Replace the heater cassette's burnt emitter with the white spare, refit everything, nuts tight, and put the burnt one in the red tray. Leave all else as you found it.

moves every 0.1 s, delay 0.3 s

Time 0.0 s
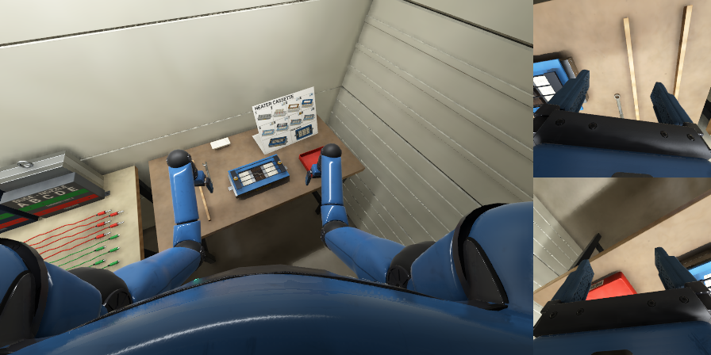C558 R563695366500600500400500493094e556645287 L423682347500600500400500493094e438648272

hold
B502499503
B506497512
B512494523
B518491534
B523489544
B528487552
B531486558
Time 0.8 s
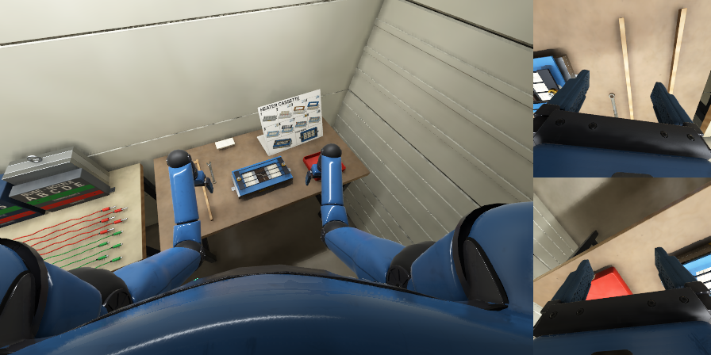C557 R563695367500600500400500493094e556645287 L423682348500600500400500493094e439648274

B533486562
B533486563
B532485562
B531486560
B528488554
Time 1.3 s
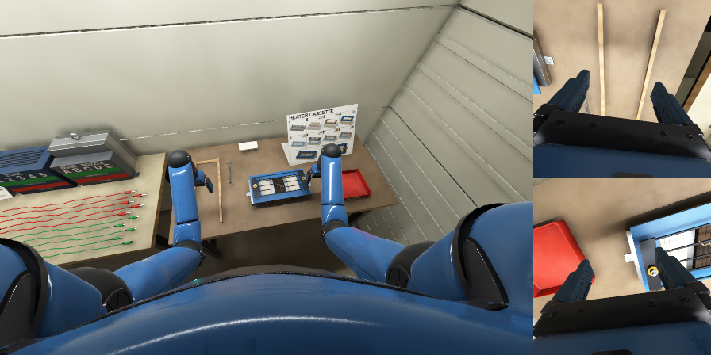C558 R563695366500600500400500493094e556645284 L423682347500600500400500493094e438648272

B524489547
B519490537
B514493527
B508496516
hold
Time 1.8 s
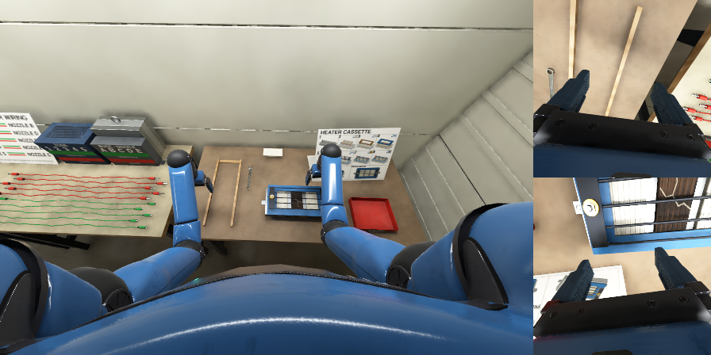C558 R563696366500600500400500493094e556645284 L423682347500600500400500493094e438648271

hold
hold
hold
hold
hold
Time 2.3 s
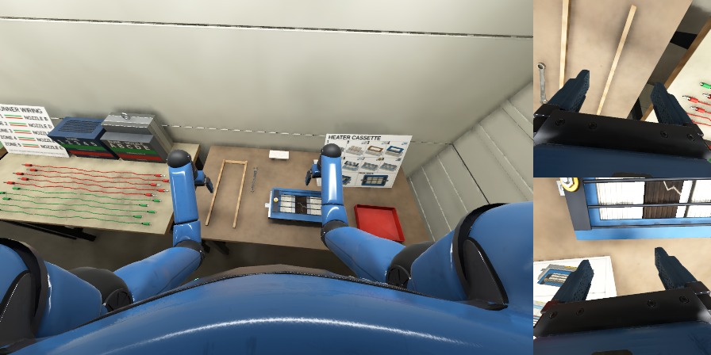C558 R563695366500600500400500493094e556645287 L423682347500600500400500493094e439648273

R501500498500513500460 L509501501501514500460
R502499495500526500460 L519502500503528501460
R504499492500532500460 L528503499502536501460
R505499491500536500460 L535504498499540500460
R506499490500540500460 L540505499498543500460
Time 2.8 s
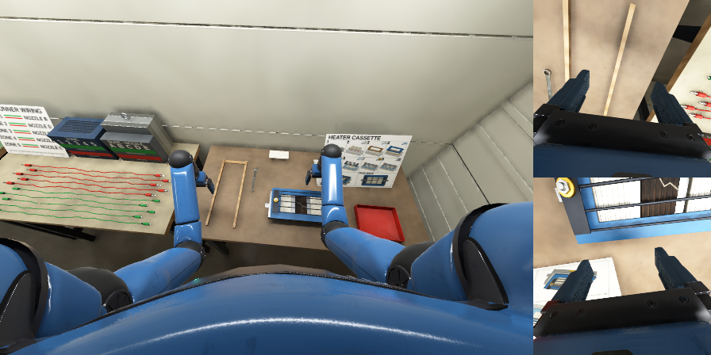C558 R564695365500600500400500507094e556645286 L426682347500600501400500508094e439648271

R506500490500542500467 L541506500498546500468
R506500488500545500500 L540506500499549500500
R507499487500547500500 L540505500500551500500
R508499485500548500500 L541505499500553500500
R508499485500549500500 L541505499500554499500
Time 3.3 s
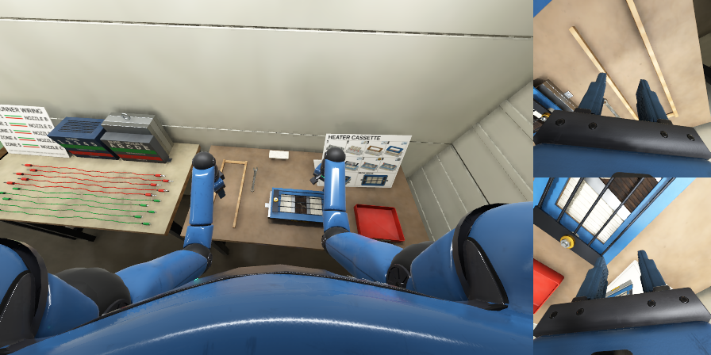C558 R566695360500600500431500572040e556647282 L446685347500600500437500578040e444649270

R507500485500549500500 L540505499500554499500
R507500485500550500500 L540505500500554500500
R508500485500549500500 L541506500500553500500
R508499486500547500500 L541506500500552499500
R507499486500546500500 L540505500500550499500
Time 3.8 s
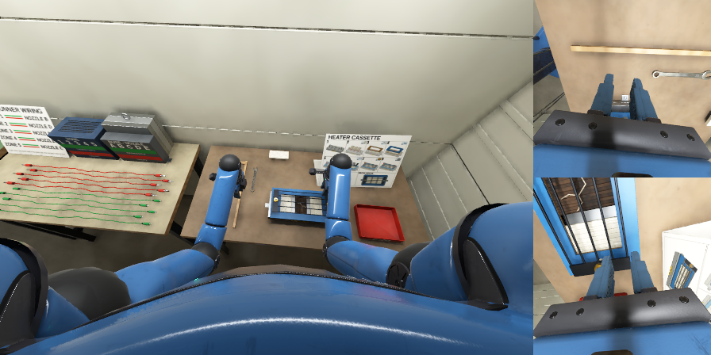C558 R570695353500600500516500599028e556649276 L468688347500600500534500594028e450648271

R507499487500544500500 L540505500500548499500
R506500488500541500500 L541505499500545499500
R506499490500538500500 L541505499500541500500
R505500491499534500500 L539505500501537500500
R503500493499529500500 L535504500500531499500
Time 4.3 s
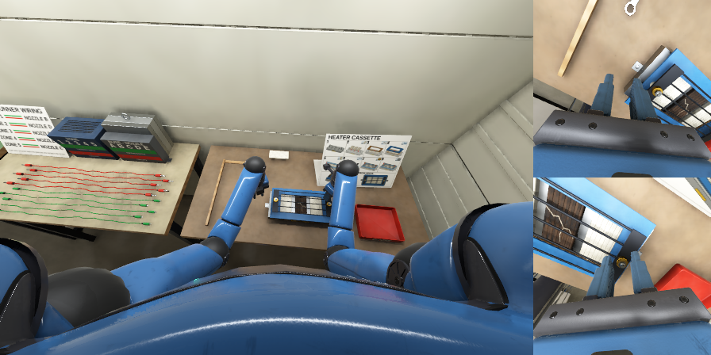C558 R574694345500600500586500550028e556651269 L491692347500600500596500526028e458646275

R503499495500517500500 L527503500500519499500
R502499496 L519502500
R501500497 L510501499
R500500499500500500500
hold
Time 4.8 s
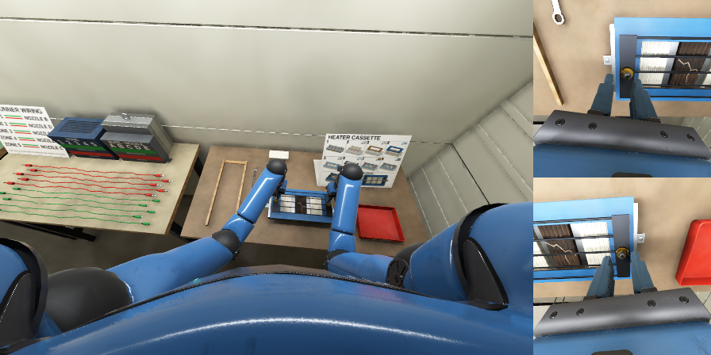C558 R577694341500600500600500503028e556651266 L509694346500600500596500473027e467642279

hold
R499509499 L499510500
R499518498 L498519499
R499517498 L499517499
R499511499 L500511500
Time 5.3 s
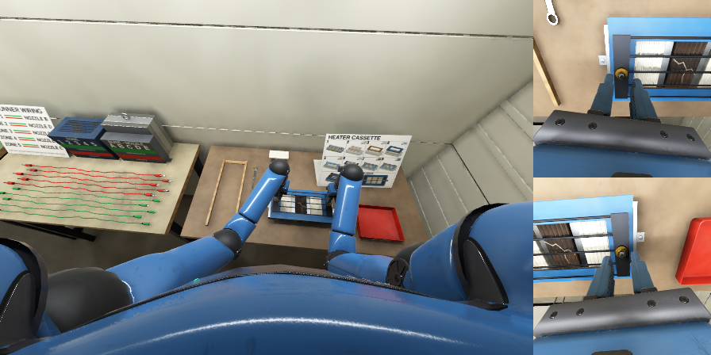C558 R577695341500600500600500503028e556652265 L511695347500600500596500473027e468642279

R500509500 L500508500
R500507500 L499507500
R500504500
L500501499
hold
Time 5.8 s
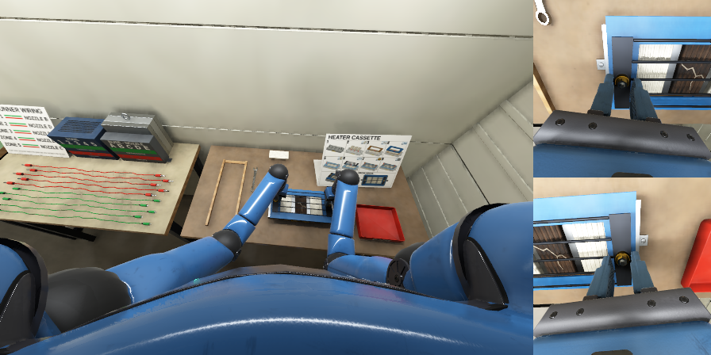C558 R576703340500600500600500503028e556652263 L511702346500600500596500473027e468642279

R500499500500500499478 L500500500500500500478
hold
R500500500500500500500
hold
hold
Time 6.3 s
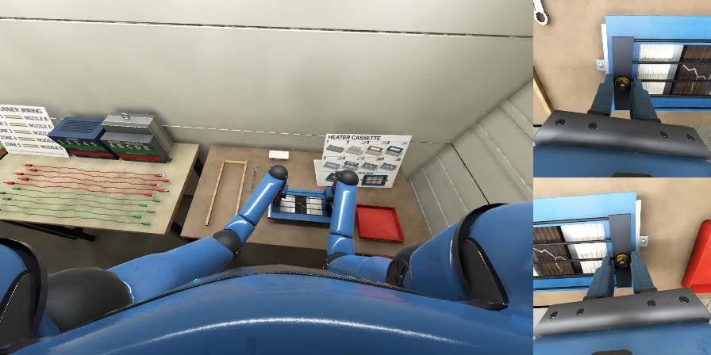C558 R576703340501600500600499503028e556652263 L511703346500600500596500473027e468642279

hold
hold
hold
R500500499500476500500 L500500500500476500500
R500500500500451500500 L500500500500452500500
R500500500500443500500 L500499500500443500500
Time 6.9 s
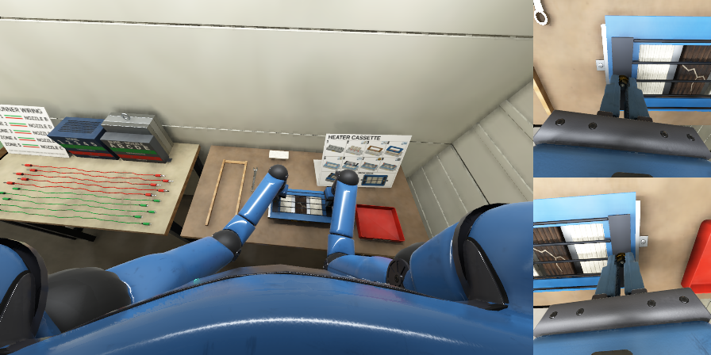C558 R576703340500600500600500503013e556652264 L511703346500600500596500473013e467642279

R500500500500442500500 L500499500500442500500
R500500500500442500500 L500499500500443500500
R500500500500442500500 L500499500500443500500
R500500500500443500500 L500499500500442500500
R500500500500443500500 L500499500500442500500
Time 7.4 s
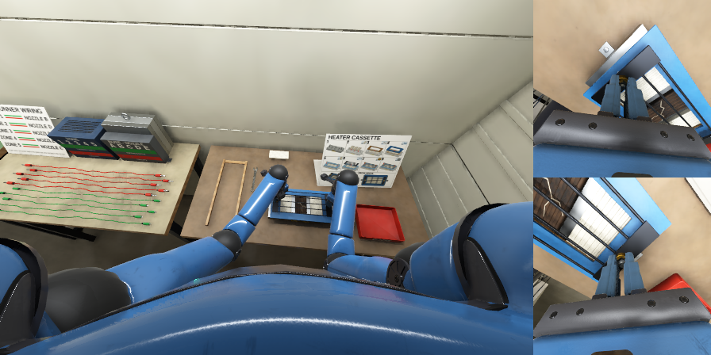C558 R577703340500600500559500581012e556652263 L511703346500600500580500560012e468642279

R500500500499443500500 L500499500500443500500
R500500500499442500500 L500499500500443500500
R500500500500442500500 L500499500500442500500
R500500500500443500500 L500499500500442499500
R500500500500443500500 L500499500500442499500
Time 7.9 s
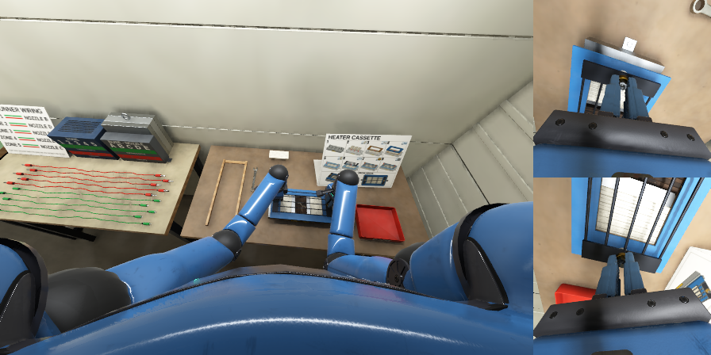C558 R577703340500600500455500589012e556652264 L511703346500600500484500599012e468642279

R500500500500442500500 L500499500500443500500
R500500500500442500500 L500499500500443500500
R500500500500443500500 L500499500500443500500
R500500500500443500500 L500499500500442500500
R500500500500442500500 L500499500500442500500
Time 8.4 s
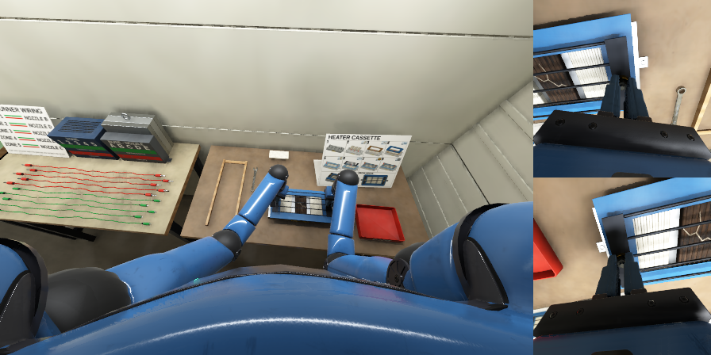C558 R577703340500600500400500500012e556652264 L511703346500600500405500531012e468642279

R500500500500442500500 L500499500500443500500
R500500500500443500500 L500499500500443500500
R500500500500443500500 L500499500500442500500
R500500500500442500500 L499500500500442500500
R500500500500442500500 L499500500500443500500
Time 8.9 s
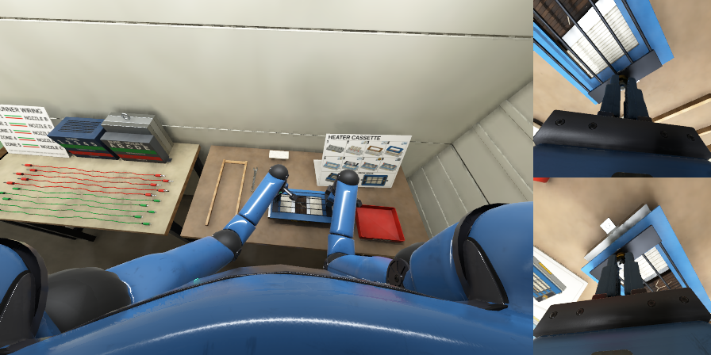C558 R577703340500600500454500411012e556652263 L511703346500600500429500429012e468642279

R500500500500443500510 L499500500500443500510
R500500500500443500508 L499500500500443500508
R500500500500450500500 L500500500500450500500
R500500500500491500500 L500500500500491500500
R500500500500535500500 L500500500500535500500
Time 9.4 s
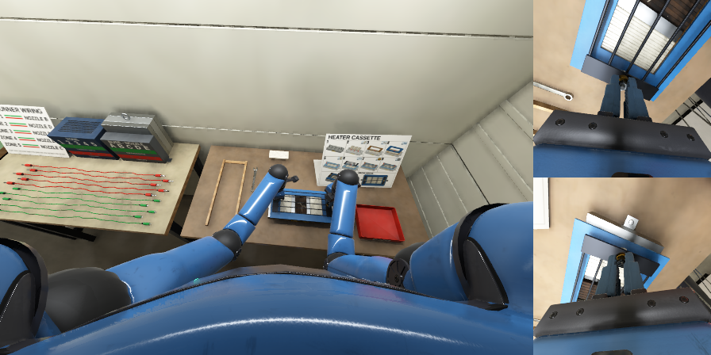C558 R576703340500600500558500418012e556652264 L511703346500600500530500405012e468642279

R500500500500555500500 L500499500501554500500
R500499500500558500500 L500499500501557500500
R500499499500558500500 L500500499500558500500
R500500499500557500500 L500500499500558501500
R500500500500557499500 L499500500500558500500
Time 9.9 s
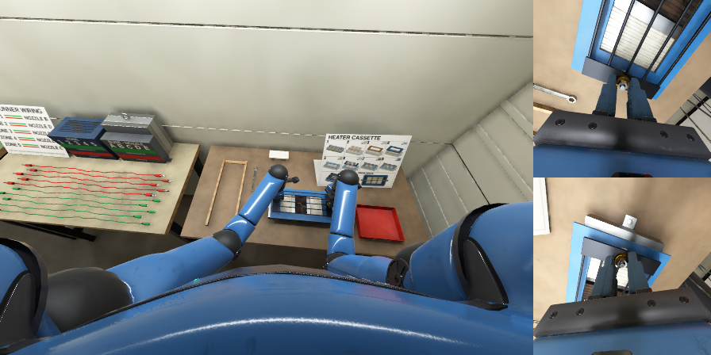C558 R577703340500600500532500405020e556652264 L511703346500600500503500400020e468642279

R500500500500558499500 L500500500500558500500
R500499500500558500500 L500500500500558500500
R500499500500558500500 L500500499500558500500
R500500500500558500500 L500500500500557500500
R500500500500557500500 L500500500500557500500
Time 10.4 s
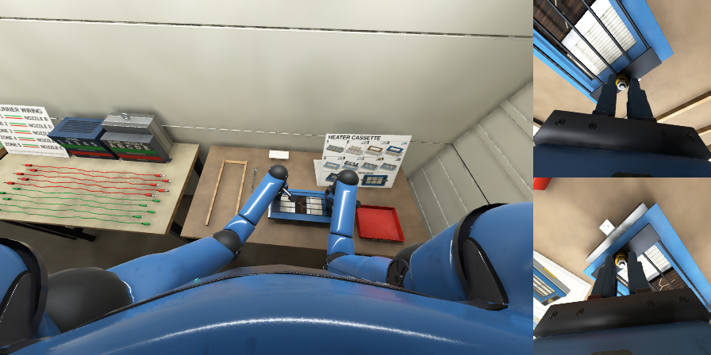C558 R577703340500600500430500428020e556652263 L511703346500600500412500453020e468642279

R500500500501557500500 L500499500500558500500
R500500500501558500500 L500499500500558501500
R500500499500558500500 L500499500500557500500
R500499500500557500500 L500500499500557500500
R500499500500557500500 L500500500501558500500
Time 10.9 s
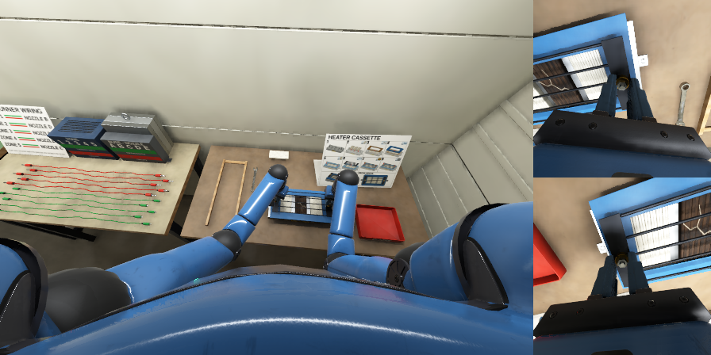C558 R577703340500600500404500530020e556652263 L511703346500600500418500557020e467642279

R500500500500558500500 L500500500500558500500
R500500500500558500500 L499500500500557500500
R500500500500558500500 L500500500500557500500
R499499499500557500500 L500499500500558500500
R500499499501557500500 L500499500500558500500
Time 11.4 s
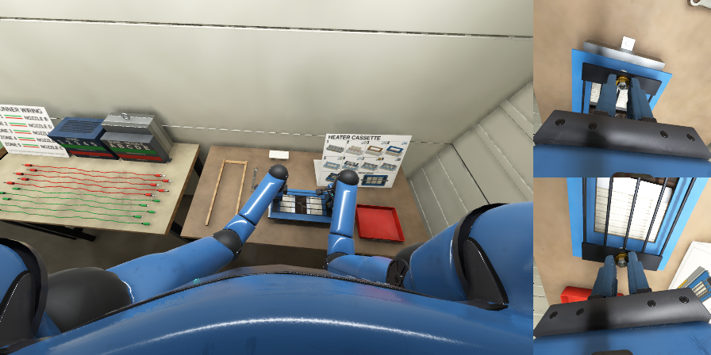C558 R577703340500600500483500599020e556652264 L511703346500600500514500599020e468642279

R500500500501558500500 L500500500501557500500
R500500500500558500486 L500500499501558500486
R500500500500557500500 L500500499500558500500
R500500500500550500500 L500500500500550500500
R500500500500509500500 L500499500500509500500
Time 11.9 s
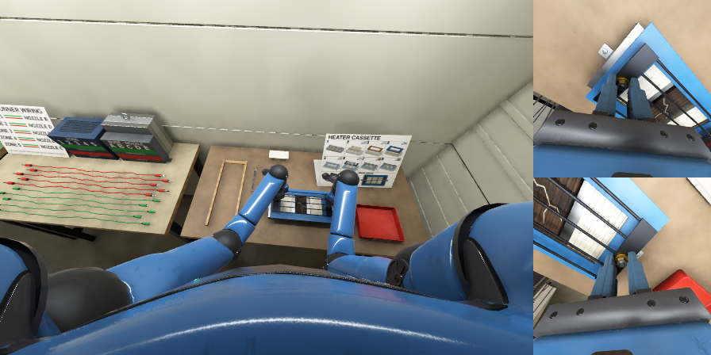C558 R577703340500600500580500560020e556652263 L511703346500600500594500533020e468642279

R500500500500465500500 L500499500500465500500
R500500500500446500500 L500499500500446500500
R500500500500442500500 L500499500500442500500
R500500500500442500500 L500499500500442500500
R500500500500443500500 L499499500500442500500
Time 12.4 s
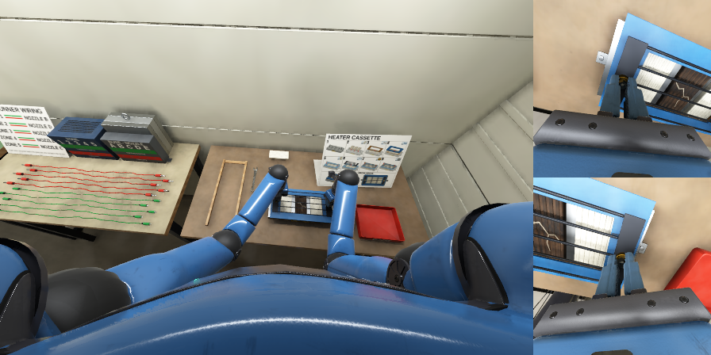C558 R577703340500600500588500547012e556652263 L511703346500600500598500518012e468642279

R500500500500443500500 L499499500500442500500
R500500500500442500500 L499499500500442500500
R500500500500442500500 L499499500500442500500
R500500500500442500500 L499499500500443500500
R500500500500442500500 L499499500500443500500
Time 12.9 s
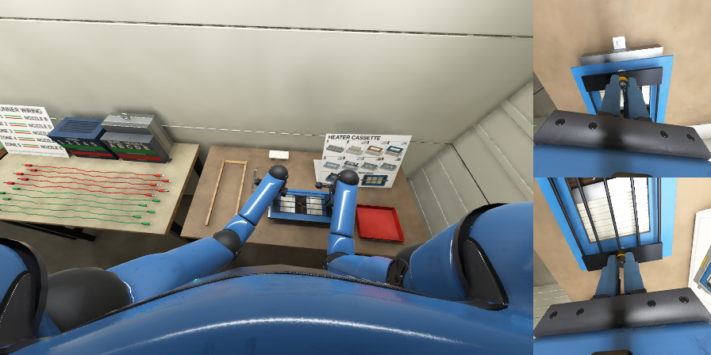C558 R577703340500600500499500600012e556652264 L511703346500600500528500596012e467642279

R500500500500442500500 L499499500500442500500
R500500499500443500500 L499499500499442500500
R500500499500443500500 L499499500499442500500
R500500499500442500500 L499500500500442500500
R500500499500442500500 L499500500500443500500
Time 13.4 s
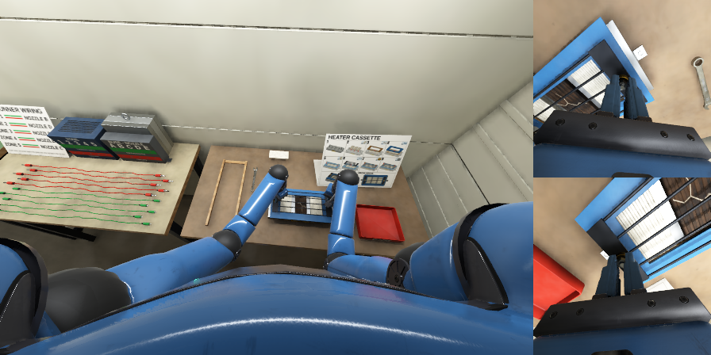C558 R577703340500600500410500544012e556652264 L511703346500600500428500569012e467642279

R500500500500442500500 L499500500500442500500
R500500500500443500500 L500500500500442500500
R500500500500443499500 L500500500500442500500
R500500500500442499500 L500500500500443500500
R500500500500442500500 L500500500500443500500
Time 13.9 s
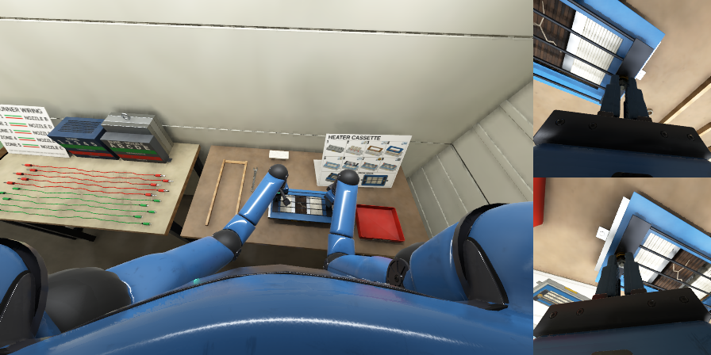C558 R577703340500600500420500440012e556652264 L511703346500600500406500466012e468642279

R500500500500443500500 L500500500500442500500
R500500500500442500500 L500499500500442500500
R500500500500442500510 L500499500500442500510
R500500500500442500508 L500500500500442500508
R500500500500446500500 L500500500500446500500
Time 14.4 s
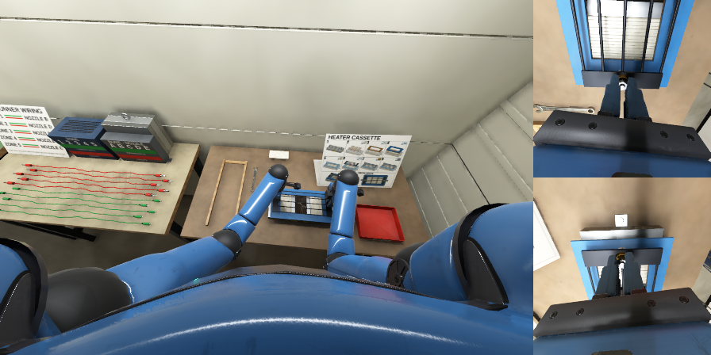C558 R577703340500600500517500401012e556652264 L511703346500600500487500401012e468642279

R500500500500467500500 L500500500500467500500
R500500500500489500500 L500500500500489500500
hold
R500499500500500500500
hold
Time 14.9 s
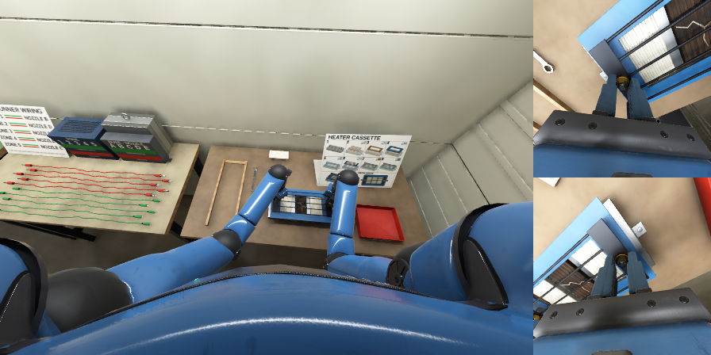C558 R577703340500600500585500447020e556652263 L511703346500600500566500425020e468642279

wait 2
R500500500500525500500 L500499500500524500500
R500500500500549500500 L500499500500549500500
R500500500500557500500 L500500500500557500500
R500500499500557500500 L500500500500557500500
R500499499500557500500 L500500500500558500500
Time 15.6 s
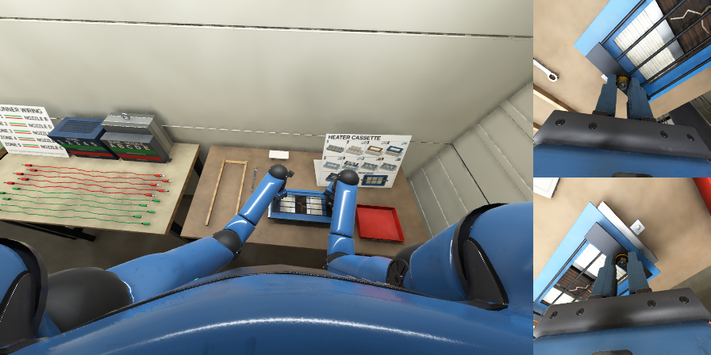C558 R577703340500600500569500428020e556652263 L511703346500600500545500411020e468642279

R500499500500558500500 L500499500500558500500
R500500500500558500500 L500499500500558500500
R500500500500558500500 L500500500500558500500
R500500500500558500500 L500500500500558500500
R500500500500557500500 L500500499500557500500
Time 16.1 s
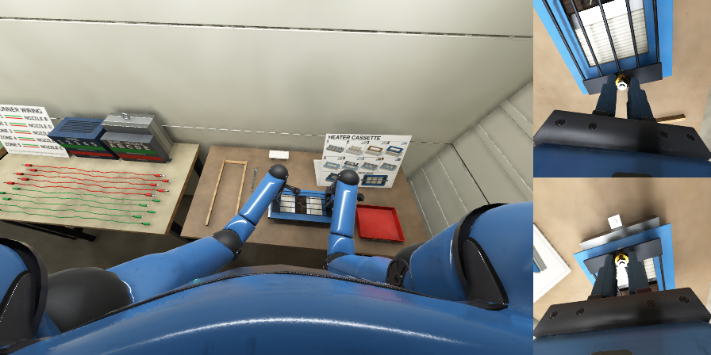C558 R577702340500600500468500405020e556652263 L511703346500600500441500419020e468642279

R500500500500558500500 L500500499500557500500
R500499500500558500500 L500500500500558500500
R500499500500557500500 L500499500500558500500
R500500500500557500500 L500499500500557500500
R500500499500558500500 L500500500500558500500
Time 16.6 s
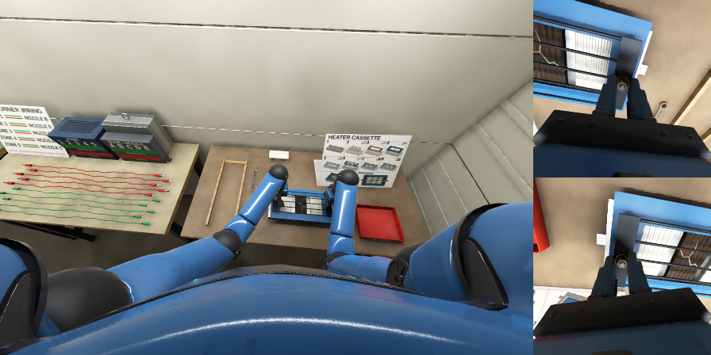C558 R577703340500600500401500486020e556652264 L511703346500600500401500516020e468642279

R500500499500558500500 L500500500500558500500
R500500500500558500500 L499500500500558500500
R500499500500558500500 L499500500500558500500
R500499500501558500500 L500500500500557500500
R500500500501557500500 L500499500501557500500
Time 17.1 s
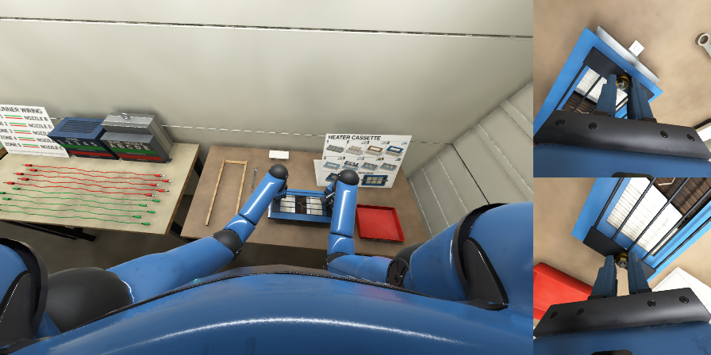C558 R577703340500600499443500582020e556652264 L511703346500600500470500595020e468642279

R500500500500557500500 L500499499501558500500
R500500500500558500500 L500500499500558500500
R499500500500558500500 L500500500500557500500
R499500499500557500486 L500500500500557500486
R500499500500557500500 L500500500500558500500
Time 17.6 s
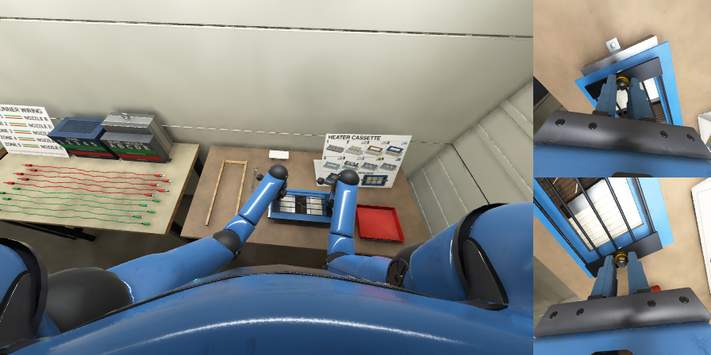C558 R577703340500600500547500588020e556652264 L511703346500600500572500570020e467642279

R500499500500550500500 L500500500500550500500
R500500500500509500500 L500499500500509500500
R500500500500465500500 L500499500500465500500
R500500500500446500500 L500499500500446500500
R500500500500443500500 L500499500500442500500
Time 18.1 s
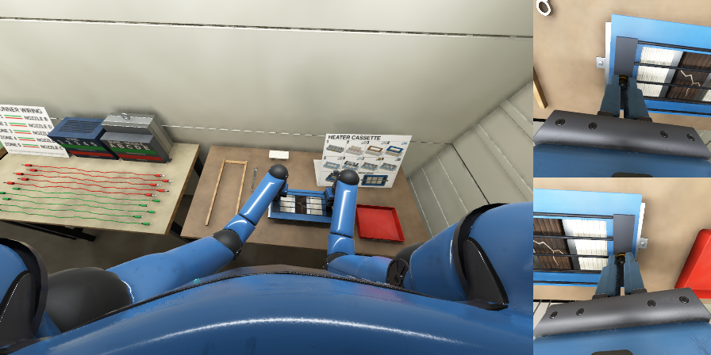C558 R577703340500600500599500513012e556652264 L511703346500600500598500482012e468642279

R500500500500442500500 L500499500500442500500
R500500500500442500500 L500499500500442500500
R500500500500442500500 L500499500500442500500
R500500500500442500500 L500499500500442500500
R500500500500442500500 L500499500500442500500
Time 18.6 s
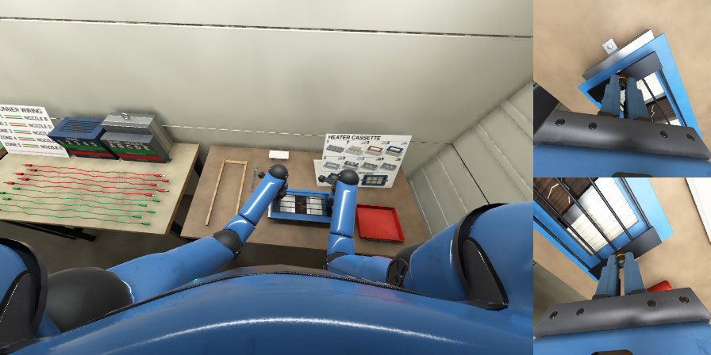C558 R577703340500600500541500591012e556652264 L511703346500600500567500574012e468642279

R500500500500442500500 L500499500500442500500
R500500500500443500500 L500499500500443500500
R500500500500443500500 L500499500500443500500
R500500500500442500500 L500499500500442500500
R500500500500442500500 L500499500500442500500
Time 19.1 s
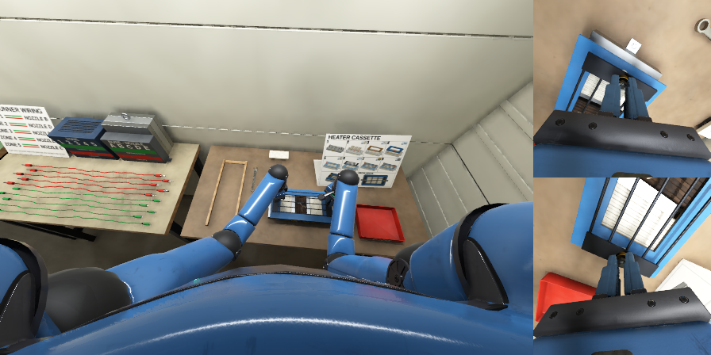C558 R577702340500600500437500578012e556652263 L511703346500600500463500593012e468642279

R500500500500443500500 L500499500500443500500
R500500500500442500500 L500499500500442500500
R500500500500442500500 L500499500500442500500
R500500500500442500500 L500499500500443499500
R500500500500442499500 L500499500500443499500
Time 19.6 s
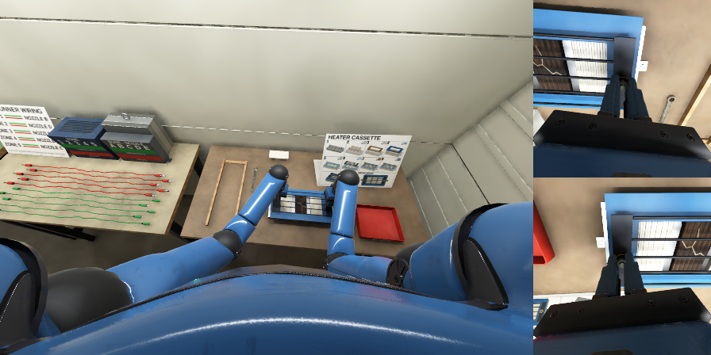C558 R577702340500600500402500480012e556652263 L511703346500600500401500510012e468642279

R500500500500442499500 L500499500500442500500
R500500500500443500500 L500499500500442500500
R500500500500443500500 L500499500500442500500
R500500500500442500500 L500499500500442500500
R500500500500442500510 L499499500500442500510
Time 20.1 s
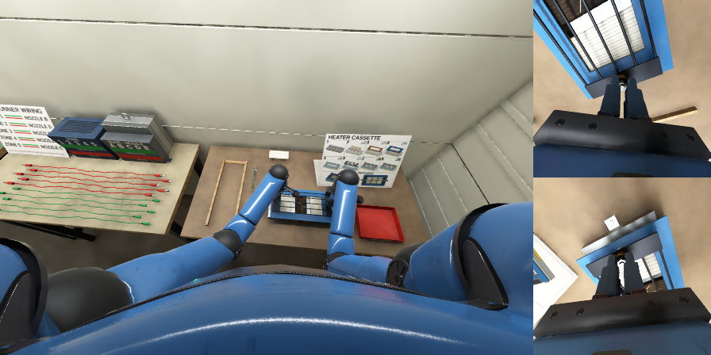C558 R577702340500600500474500404012e556652264 L511702346500600500446500416012e468642279

R500500500500442500508 L499499500500442500508
R500500500500450500500 L500499500500451500500
R500500500500491500500 L500499500500491500500
R500499500500535500500 L500500500500535500500
R500499500500554500500 L500500499500554500500
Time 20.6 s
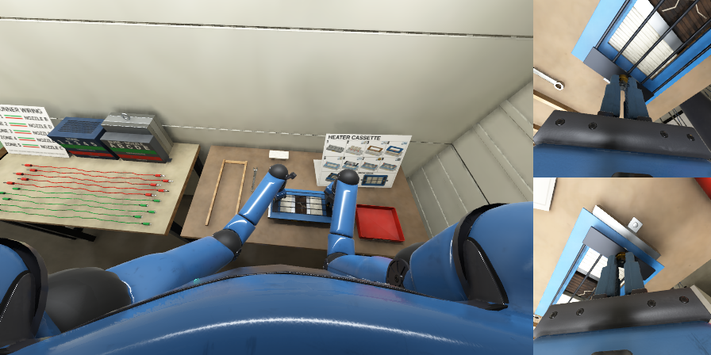C558 R577702340500600500573500432020e556652264 L511702346500600500549500413019e468642279

R500500500500558500500 L500500499500557500500
R500500499500558500500 L500500500500558500500
R500500499500558500500 L500500500500558500500
R500500500500557500500 L499500500500557500500
R500499500500557500500 L499500500500558500500
